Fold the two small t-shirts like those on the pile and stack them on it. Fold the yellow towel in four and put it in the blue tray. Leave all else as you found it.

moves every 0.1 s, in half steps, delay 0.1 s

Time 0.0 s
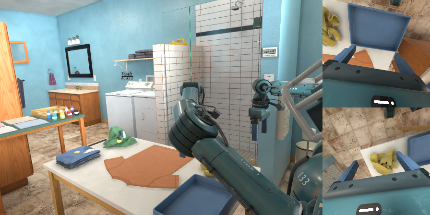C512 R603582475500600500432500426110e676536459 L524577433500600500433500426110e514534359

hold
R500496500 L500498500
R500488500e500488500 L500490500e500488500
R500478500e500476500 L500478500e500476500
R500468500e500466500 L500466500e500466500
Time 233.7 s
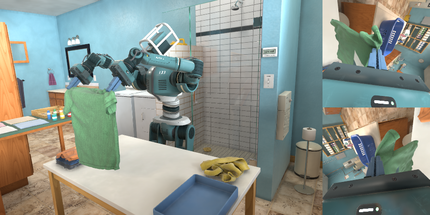C512 R382525519452564440540577550002e404490627 L444525469452564440460423450003e541506524

R501544502 L500546500
R498544501e495510498 L500544500
R500542500 L500542500
R503538501 L503538501
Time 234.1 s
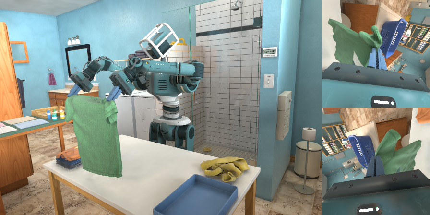C512 R382535519453564440540577551002e402493626 L444535469452565440460424450003e542510523

R505536507502500499500 L507536506502500499500
R510532515505500496500 L512532513503500497500
R519530527507500495500 L520530524505500496500
R527528535507500495500 L528530536507500495500
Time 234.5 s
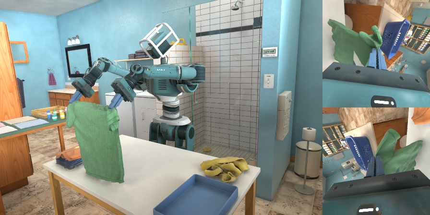C512 R383543520453566441540575552002e401495627 L445542470453566441459425449003e544513522

R534528542505500496500e491488521 L534530542507500495500
R538528545505500496500e492486523 L538528545505500496500
R536530546507500495500e491490521 L538530545505500496500
R535530544507500495500 L535532544507500495500
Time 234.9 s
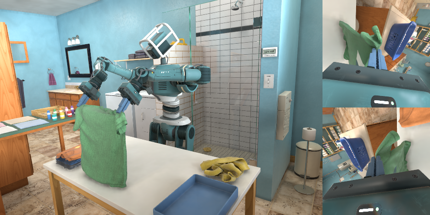C512 R390549528456569443543572554002e398493631 L452549479455569444457428446003e551515522

R532536543509500494500 L532536543508500493500
R532538541509500494500 L532538541508500493500e523498504
R532540541510500494500 L531540539510500492500e525504503
R532540541510500494500 L531538539510500492500e520508503
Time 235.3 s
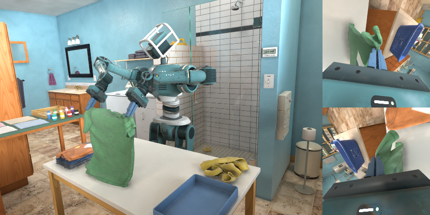C512 R397556538458574447546567558002e396493634 L459556488458574447454433442003e557516523

R533544540510500492500 L533542540510500492500e519508503
R533546540508500493500 L533544540508500493500
R533544540508500493500 L532544543509500494500
R532544541510500492500e496504501 L534546542510500494500
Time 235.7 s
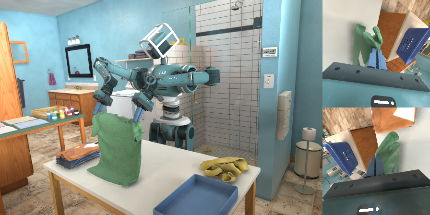C512 R404565546462579452549561562002e395494636 L466565497462579452450439438003e562518523

R532544543510500494500 L533546540510500492500
R534544542510500494500 L533546540510500492500
R533546540510500492500 L532546543508500493500
R532544541508500493500 L532544541508500493500
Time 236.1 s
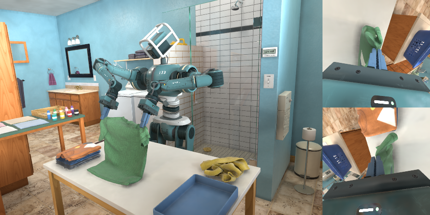C512 R411575555466584457552554566002e394496636 L473575506466584458448446434003e567521524

R532544543509500494500 L533544540508500493500
R533544540509500494500 L533542540509500494500
R534546542509500494500 L534546542509500494500
R534544542508500493500e499514492 L534546542508500493500
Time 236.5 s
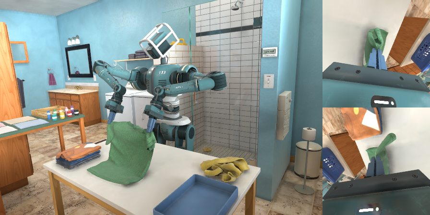C512 R418584564470588463554548569002e392500636 L480584515470588463445452431003e571524525

R534546542508500493500 L535546544508500493500
R534546542509500494500 L535546544508500493500
R535548544509500494500 L534546542509500494500
R534544542508500493500 L534546542509500494500
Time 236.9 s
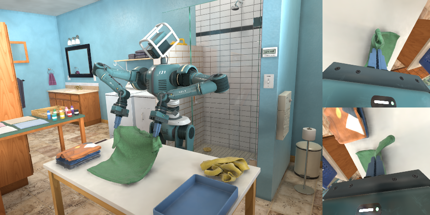C512 R426594573474591468556541572002e392504633 L487594524474591467443459429003e574527527

R532542541508500493500 L533542540508500493500
R531540539509500494500 L531540539508500493500e507506501
R530538537507500495500 L530538537509500494500
R529534536507500495500 L529534536509500494500
